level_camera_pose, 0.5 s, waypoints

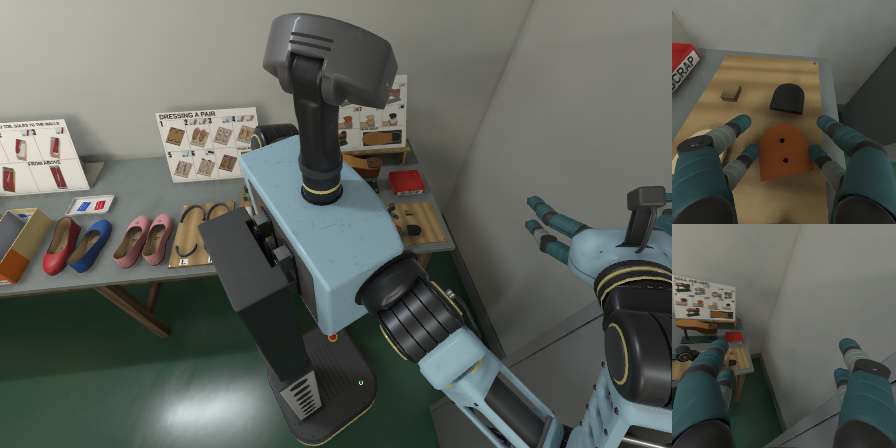R 333 298 251, 39 29 87, 90 -34 -29, 112, tips 19 -66 131, 19 66 131, -19 66 131, -19 -66 131. L 235 934 724, 75 63 17, 22 0 -97, 68, tips 19 42 131, 19 -42 131, -19 -35 132, -19 36 132. Base. Camera 975, 0 78 62, 100 0 0
R583575313539529587590466471112t500500500i500500500m500500500r500500500 L559733431575563517522500403068t500500500i500500500m500500500r500500500 B500500500

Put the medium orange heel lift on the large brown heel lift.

L551701461577563505507499400068m500507499r500493500
